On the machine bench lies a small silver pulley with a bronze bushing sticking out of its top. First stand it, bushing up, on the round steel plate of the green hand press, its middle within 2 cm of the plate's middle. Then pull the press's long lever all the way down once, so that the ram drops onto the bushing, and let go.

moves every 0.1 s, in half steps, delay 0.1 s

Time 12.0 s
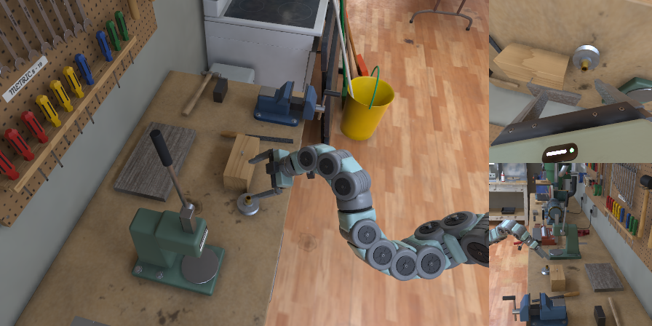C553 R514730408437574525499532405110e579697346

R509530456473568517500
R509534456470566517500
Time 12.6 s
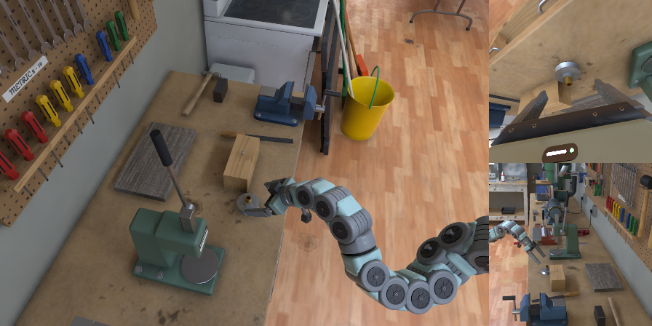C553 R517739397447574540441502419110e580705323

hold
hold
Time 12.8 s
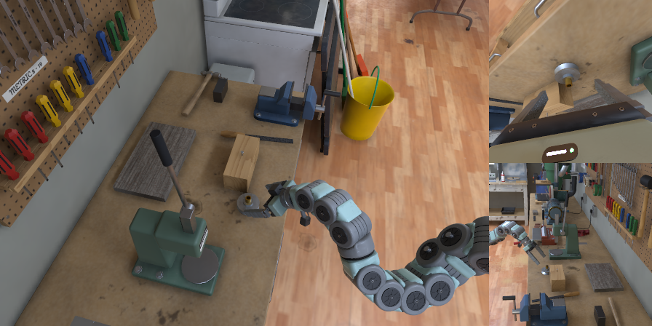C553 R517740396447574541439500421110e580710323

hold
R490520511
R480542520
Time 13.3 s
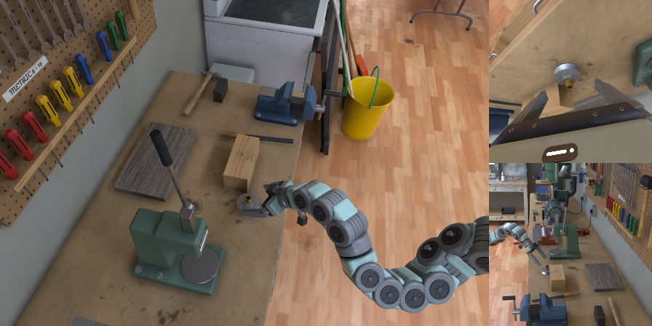C553 R515743399447574541439500421110e580712326

R480550520
R481542515500500500460
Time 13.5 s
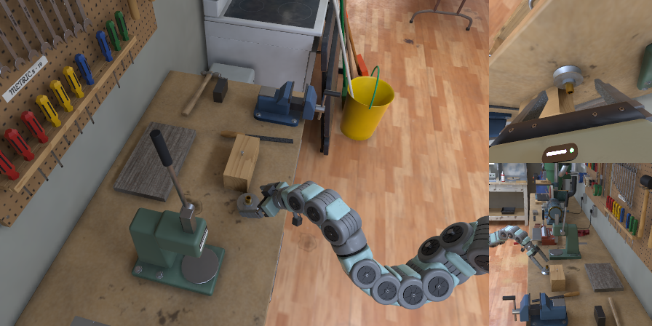C553 R513749401448574541438500421110e581715329

R484534513500500500460
R485528510500498500460
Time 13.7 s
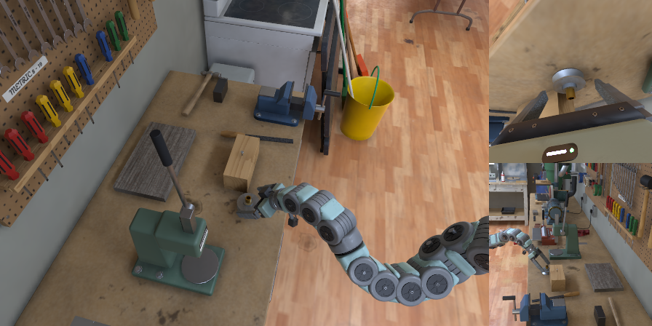C553 R511754403448575542438501422110e581718331

R490518507501498502460
R497506502499500503460
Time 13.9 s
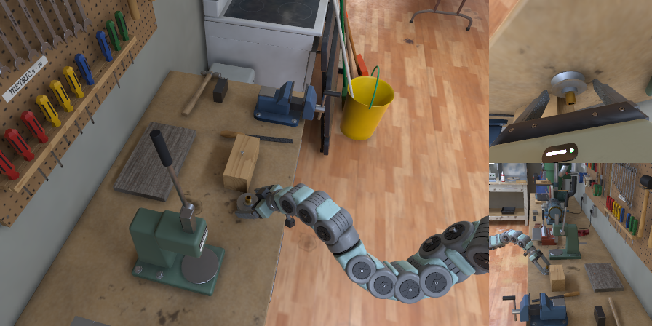C553 R509757404448575541438501421098e581719333

R502500499498500501460
R500498500500500500460
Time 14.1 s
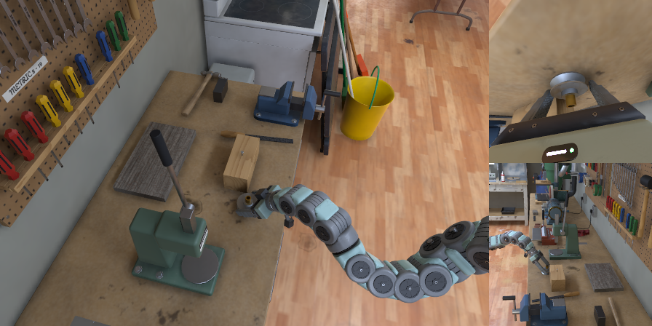C553 R509758404447574541438500421080e581720333

R500500500500500500490
R500498500500500500490
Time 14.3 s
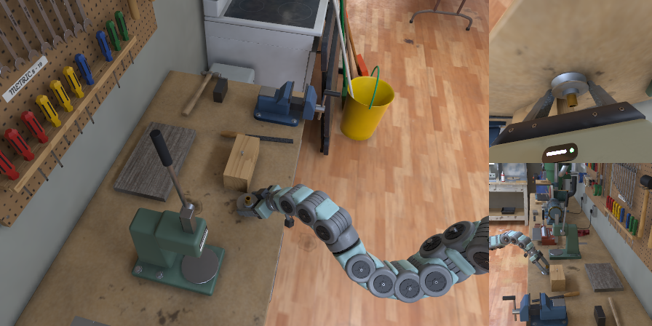C553 R509758404447574541439500421078e581720333

R500498500500500500490
hold
hold
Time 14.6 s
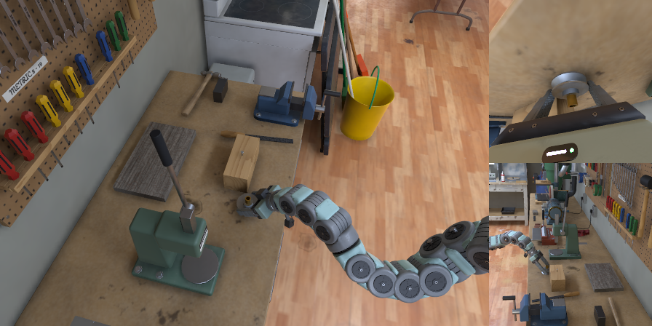C553 R509758404447574541439500421078e581720333

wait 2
R498498501
hold
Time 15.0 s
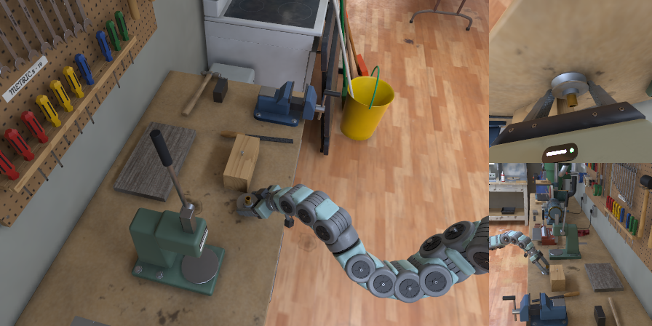C553 R509758404447574541439500421078e581720333

hold
R500498500
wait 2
R497472492
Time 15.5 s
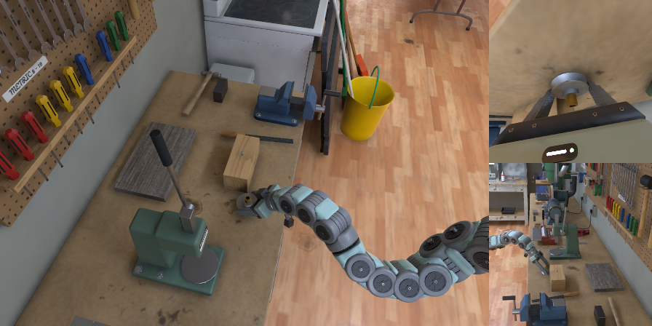C553 R508757404447574541439500421078e581720333

R491444479500498500500
R480428458500494500500e479452471
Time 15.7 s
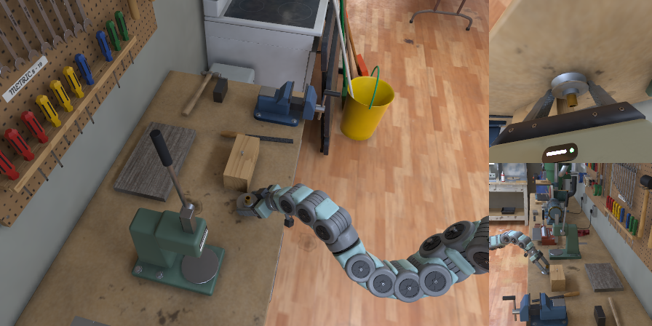C553 R509756404447574541439500421078e580719333

R473434436500486500500e484454465
R461454411500476500500e487480465
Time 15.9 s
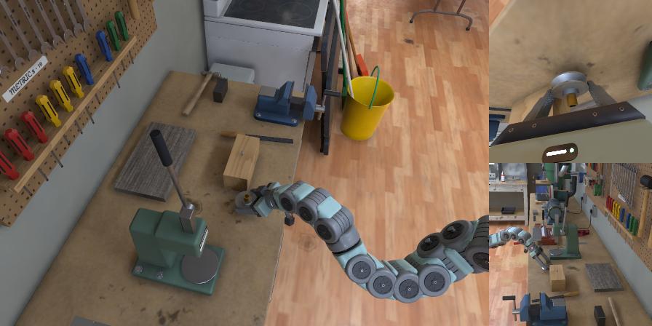C553 R507748400447574540440500420078e578714331

R454474396500468500500
R452488388500464500500
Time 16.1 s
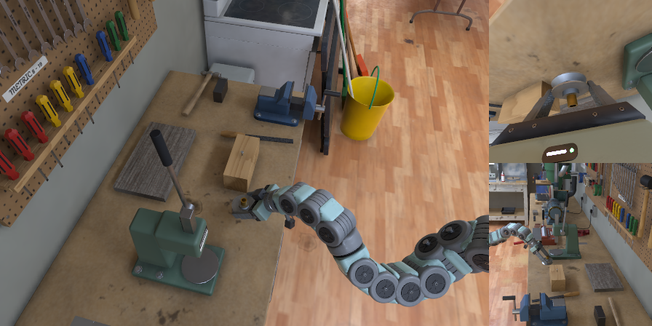C553 R503743391444574536446500416078e577711327

R455496391500464500500
R463496414500470500500
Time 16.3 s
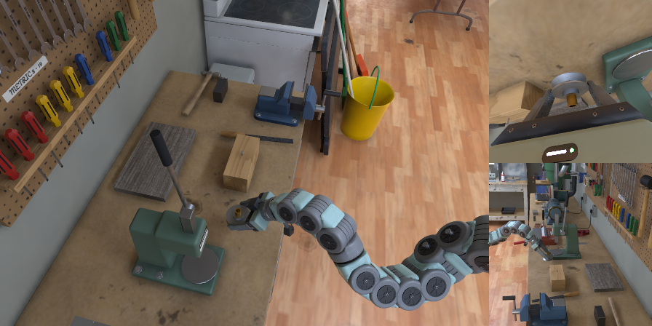C553 R499742380440575528458500409078e577711323

R475496440500478500500
R487496468
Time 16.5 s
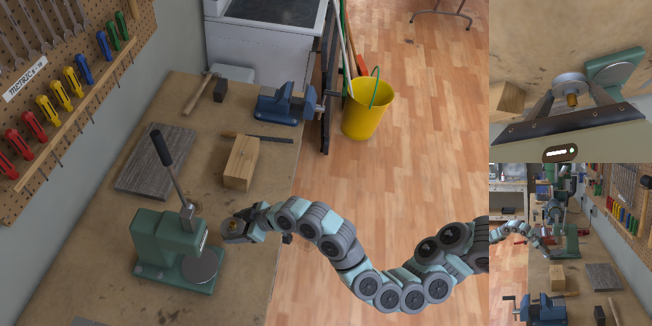C553 R495742370437575522468501405078e577710320

hold
hold
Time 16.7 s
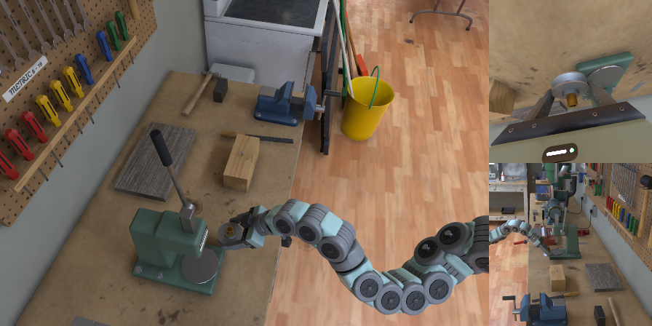C553 R493741366436575519473501404078e577710319

hold
hold
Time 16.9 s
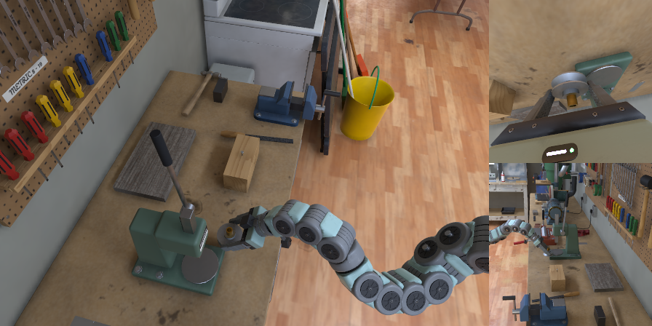C553 R493741366436575519473500404078e577710318

hold
R498500501
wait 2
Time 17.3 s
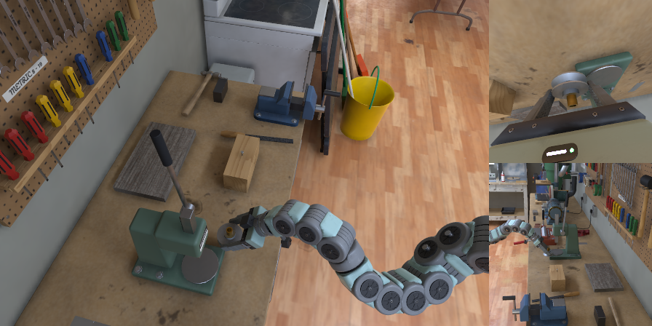C553 R493741366436575519473500404078e577710319

hold
R483502485499498503500
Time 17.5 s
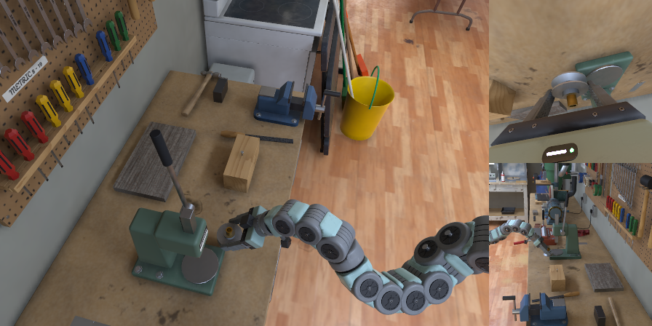C553 R493742366436575519473500404078e577710319

R464504471
R452506459
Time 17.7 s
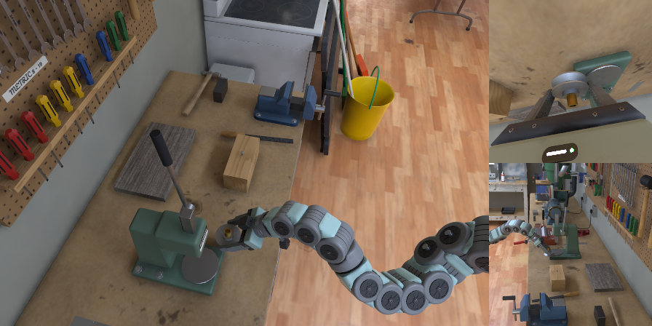C553 R491742364435574518473500404078e577710319

R446508454
R442508452
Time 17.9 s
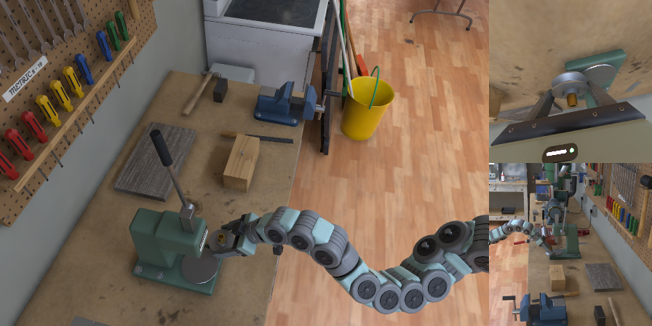C553 R485743360435574518473500404078e575710318

R440506451
R445508455
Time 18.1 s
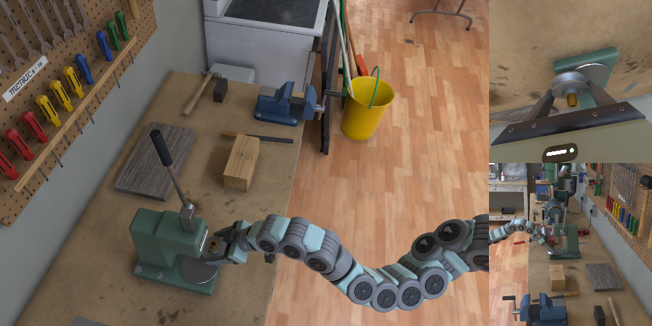C553 R479744355435574518473500404078e573710318

R453512461
R468518473
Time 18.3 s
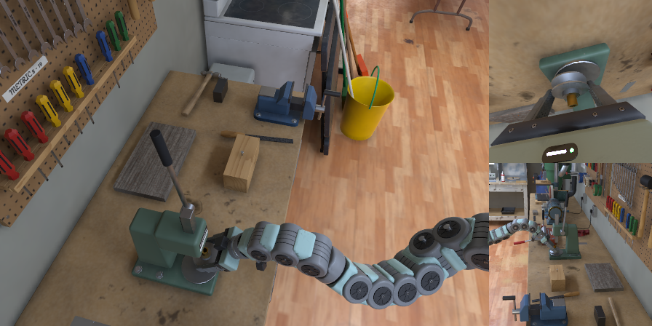C553 R474745350436574518473500404078e570709318

R481516486498498501518
R493512493
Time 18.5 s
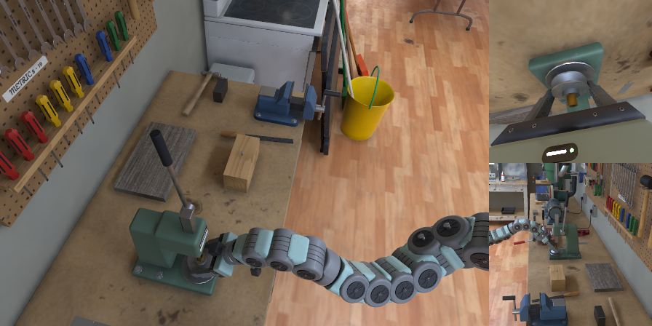C553 R471747348435574518473500404078e569710319

hold
hold
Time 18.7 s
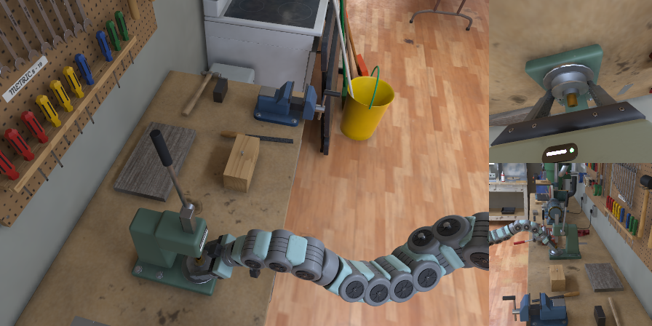C553 R470748347435574517474500403078e569710319

hold
hold
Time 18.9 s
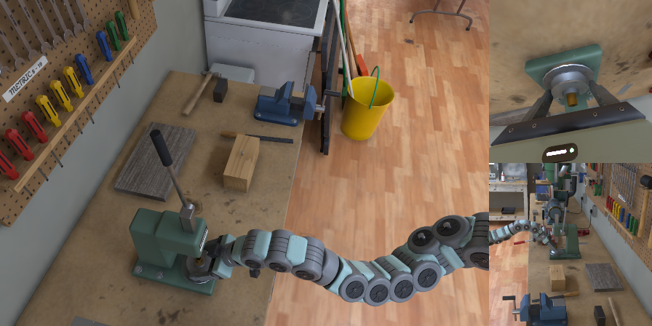C553 R470748347435574517474499403090e569710319

hold
hold
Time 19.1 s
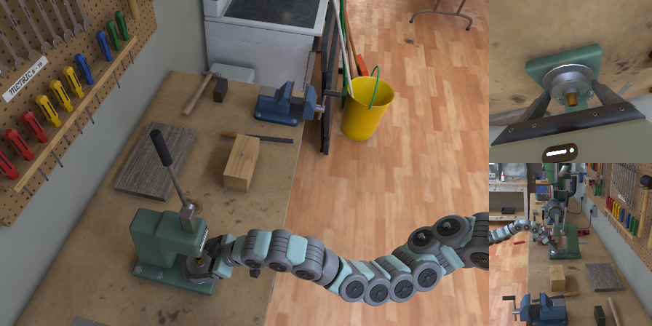C553 R470748347435574517474499403096e569710320

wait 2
R521486496501500502500
R546468490502500503500
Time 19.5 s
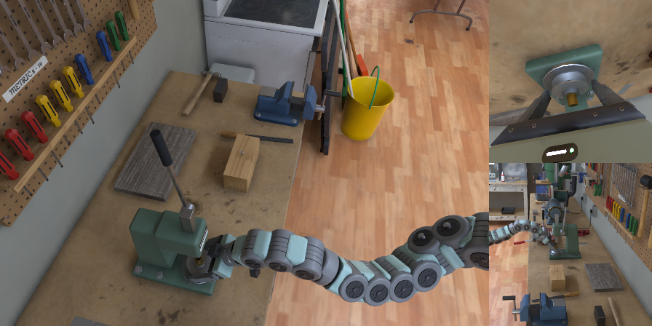C553 R470748347435574517474499403096e569710320

R567456483502500503500
R578442485502500506500
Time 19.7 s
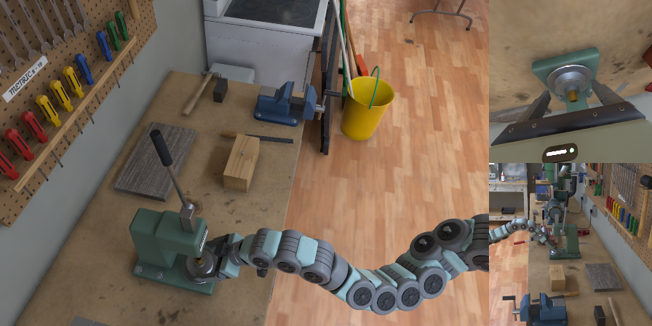C553 R476743346434573517474500403096e572710315

R576426492501496509500
R562416503499492513500e530476469
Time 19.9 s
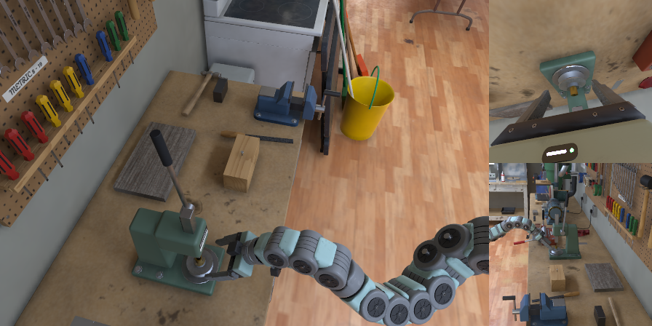C553 R485737345431571517475499403096e577708307

R534404516498486518500e514468500
R515398526497482521468e498462530
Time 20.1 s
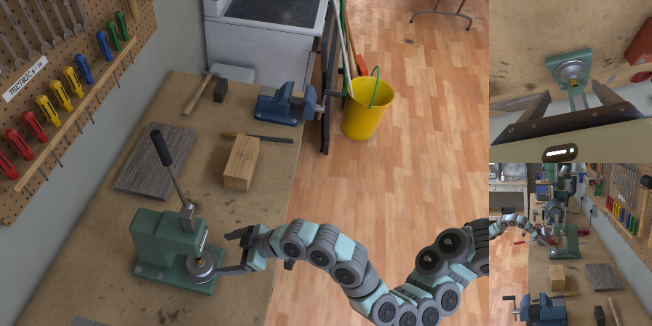C553 R490727346427567513479497402096e580705303

R500394533494478523500e487464561
R498392537492478524500e482468579
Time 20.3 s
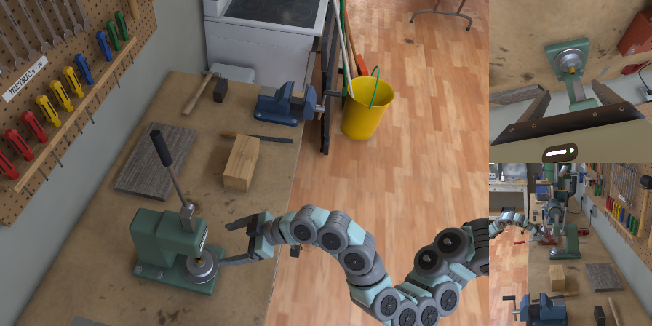C553 R491717349421561507486494401096e580702306

R494388539493476526500e484466586
R493388538494476528500
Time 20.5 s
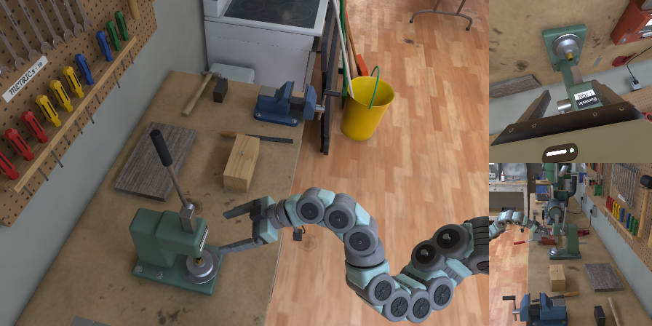C553 R491705353416554499495490401096e578698314

R493388538494474528500
R493386538494474528500
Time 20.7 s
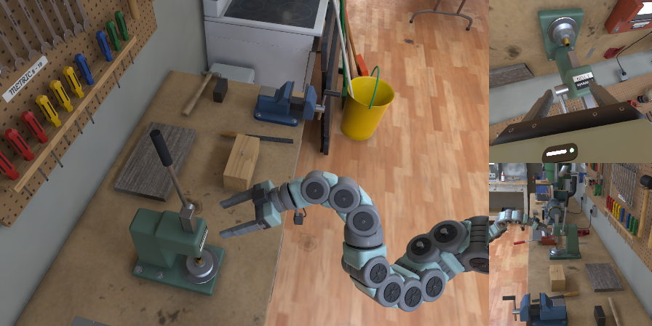C553 R490694356411545491504488401079e576694322

R493388538493474526500e500488633
R490390535491474527500e503510660
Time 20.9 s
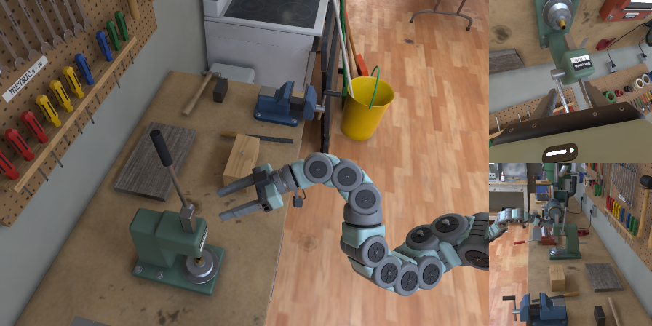C553 R489682360409537482514487402064e576689332

R483394537492474529500e511508660
R478396529491472530500e519494654
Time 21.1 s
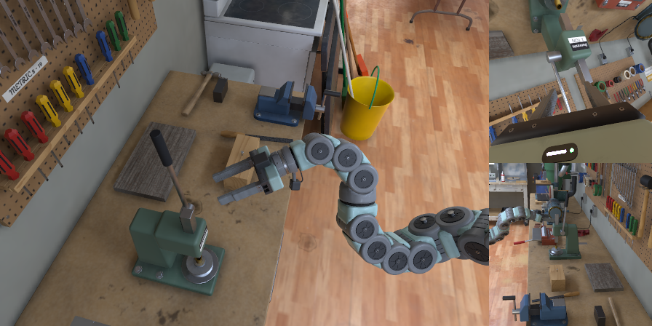C553 R488671364408528473524486404064e576690348

R467394526492472532500e517484658
R460404523491472530500e514480651
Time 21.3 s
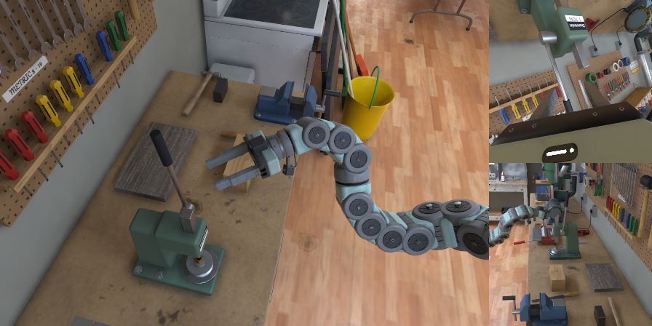C553 R485660367408518464534487407064e577689364

R445412521491476530500e497466631
R433426517490478528500e483450606
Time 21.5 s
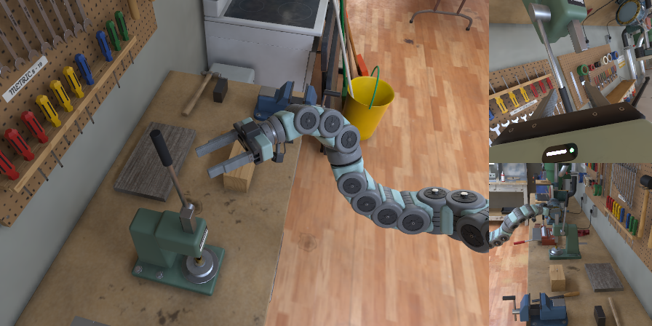C553 R480650369411508455544489411064e578686380

R423434509490482525500e468438573
R423444502491486520500e455434541
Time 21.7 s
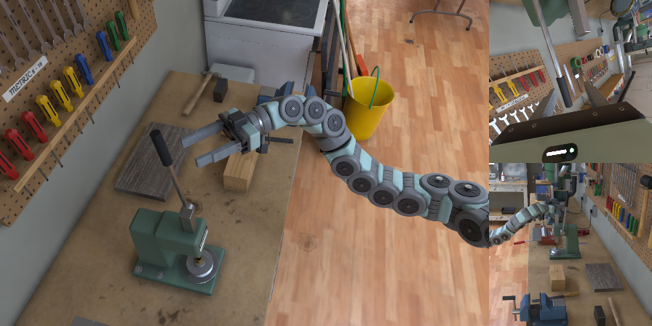C553 R472643370415498447553491415064e576680392

R427458490493492514500e451442508
R436472479497498509460e456456488
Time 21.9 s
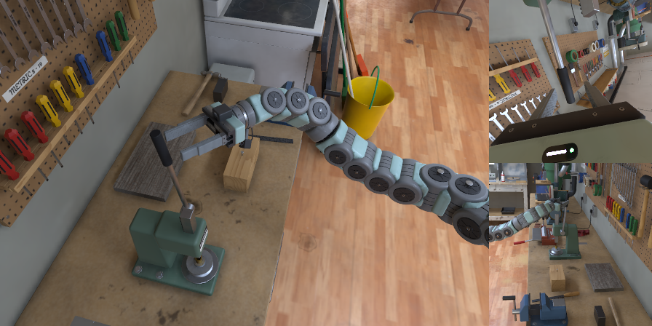C553 R465637369418492443558492419064e572673397

R447488473498502504460
R457496473500502500460
